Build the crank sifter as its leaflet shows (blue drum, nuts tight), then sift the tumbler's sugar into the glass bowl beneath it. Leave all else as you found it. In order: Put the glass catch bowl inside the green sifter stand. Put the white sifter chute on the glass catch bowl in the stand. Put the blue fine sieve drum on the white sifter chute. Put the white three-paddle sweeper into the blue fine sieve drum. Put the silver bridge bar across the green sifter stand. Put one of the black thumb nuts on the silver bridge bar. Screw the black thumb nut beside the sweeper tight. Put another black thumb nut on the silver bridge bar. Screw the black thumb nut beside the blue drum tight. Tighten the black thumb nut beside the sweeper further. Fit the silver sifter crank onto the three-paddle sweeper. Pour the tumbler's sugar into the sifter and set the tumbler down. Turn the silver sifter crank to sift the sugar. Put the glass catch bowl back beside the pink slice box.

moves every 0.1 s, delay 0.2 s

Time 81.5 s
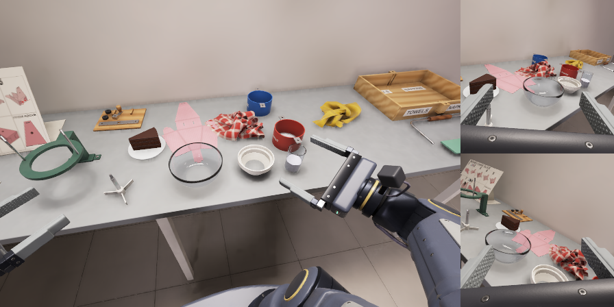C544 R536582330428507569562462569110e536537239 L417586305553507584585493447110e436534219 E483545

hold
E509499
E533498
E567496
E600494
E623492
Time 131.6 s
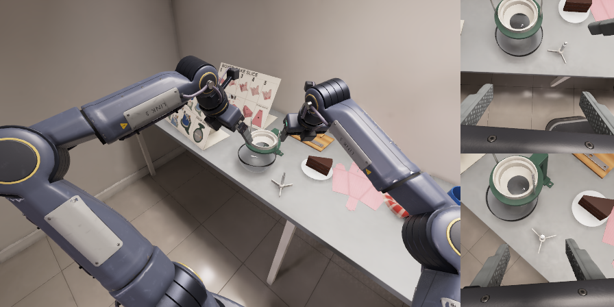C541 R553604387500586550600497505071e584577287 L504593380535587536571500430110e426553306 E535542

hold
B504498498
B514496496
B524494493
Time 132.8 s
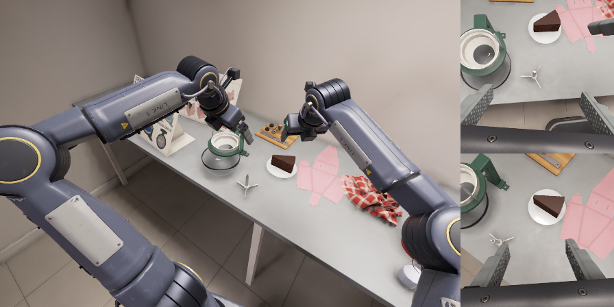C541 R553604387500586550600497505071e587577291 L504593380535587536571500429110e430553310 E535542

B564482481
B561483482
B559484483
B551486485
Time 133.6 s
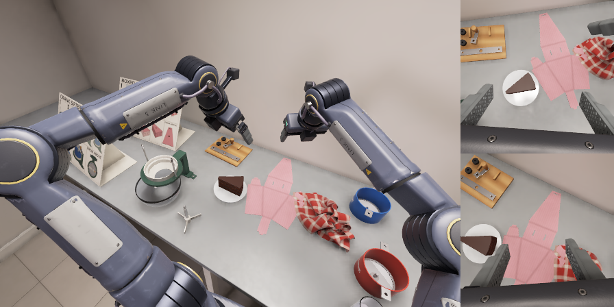C541 R552604386500587550600498505071e585577290 L504593379535587536571500429110e427553308 E535542

B508498497
hold
hold
hold
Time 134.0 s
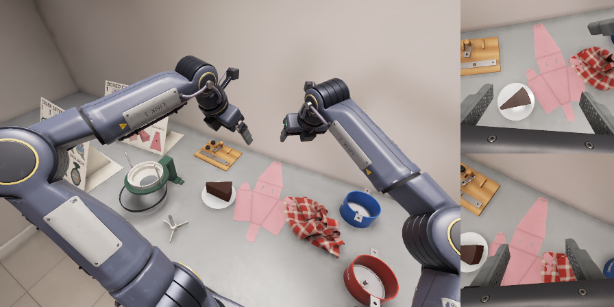C541 R552604386500587550600498505071e583577289 L504593379535587536571500430110e425553306 E535542

hold
R501499499 Le498503504
Le492513513
Le488522522
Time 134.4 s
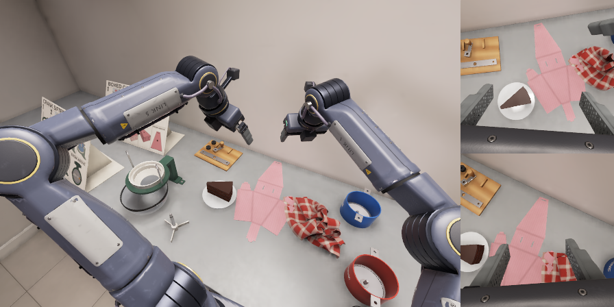C541 R553604387500587550600497505071e584577289 L504593380535587536571500430110e425553307 E535542

Le488526526
L500499498e490527527
Le493527528
Le496526526
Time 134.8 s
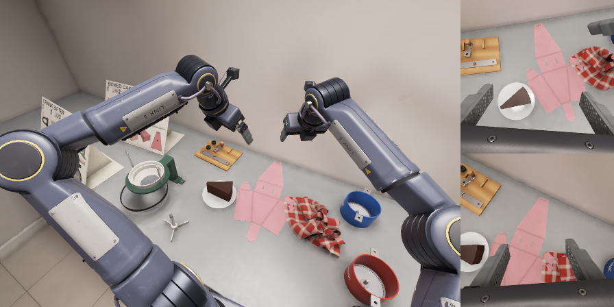C541 R552604387500587550600497505071e584577289 L504593380535587536571500429110e420563317 E535542

hold
hold
hold
hold
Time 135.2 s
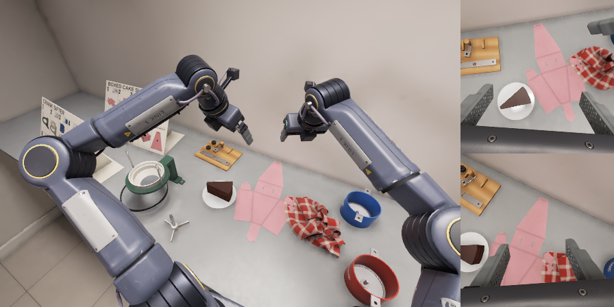C541 R552604387500587550600497505071e584577289 L504593379535587535571500429110e419570324 E535542

hold
R512493481500502500505
R524486464500505500511
R532485455500506501500
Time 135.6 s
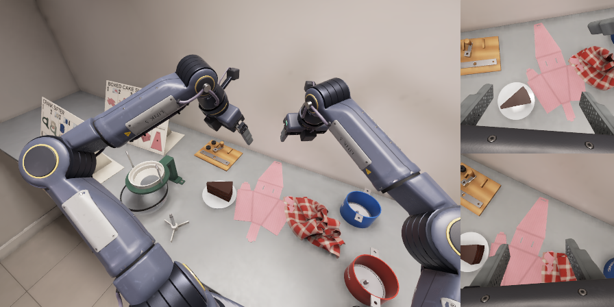C541 R554603384500587550600497504071e587576287 L504594379535587535571500429110e420570323 E535542

R531490455500506501515
R531493455500506500500
R531494454500506500506 L503501499500499500490
R532495453499506501500 L519508496500495500500
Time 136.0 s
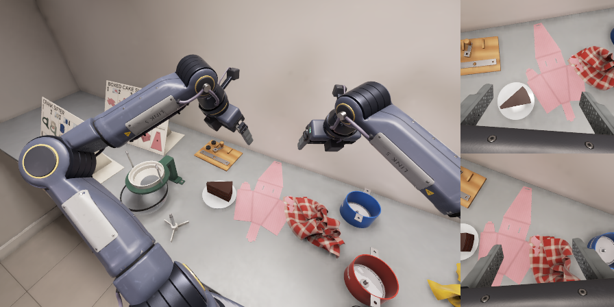C541 R567599366505586551600498495088e603569271 L504593380535587535571500429110e419570324 E535542

R532496454499506501506e525492457 L537515492500491500481e523484508
R532496455500506501500e521493456 L545518491500490500500e531481510
R531496455500506500505e517492453 L545519491501489500471e535481511
R530496455499505500500 L544519490501489500500
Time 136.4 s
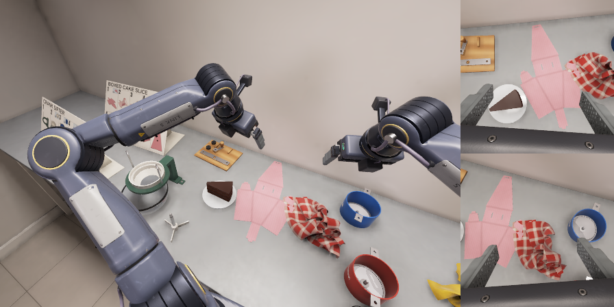C541 R581597347508586550599499486100e614564251 L517599378531587539578500438099e428564327 E535542

R530496454499505500505 L544519490500489500487
R531497454499506501500 L545519491500489499500
R531497454500506501500e503497449 L545520491500489499490e547504525
R530497456500506500500e501500451 L544520491500489500500e550509526
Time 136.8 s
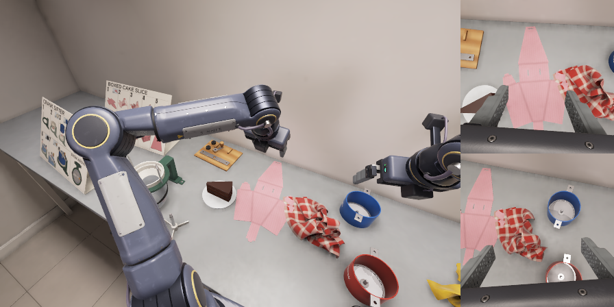C541 R594596328512586549597499477110e618561229 L536608375524587543588500452072e446559334 E535542

R530497456499506500500e499502452 L545520491500489500491e553511523
R530498455499506500500e499506454 L545519491501489499500e554512518
R530498454500506500500 L544520491501489499492e555514514
R530498454500506501500 L544520491500489500500e557516510
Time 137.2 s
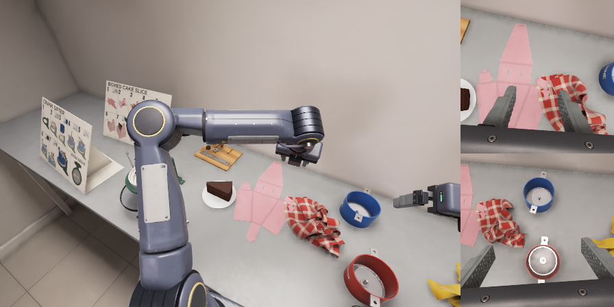C541 R607595310516586548595499469110e618562208 L556617372516587547594500467052e468564344 E535542

R530498455499506501500 L544520491500490500500e557517505
R530498455499506500500 L544520491501490500500e556519500
R527498459500505500500 L542519492501489500500
R517498473500503500500 L543519492500489499500
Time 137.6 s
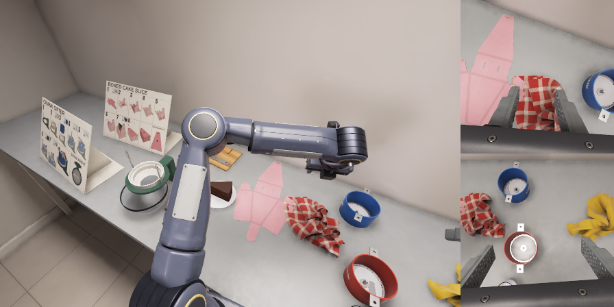C541 R620594291519586546592500461110e618570190 L575626368508587549599501483044e492571346 E535542

R506498490 L544519492500489499500
R500499499 L543520492500489499500
L543520491500489499500
R498499499 L542519492501490500500
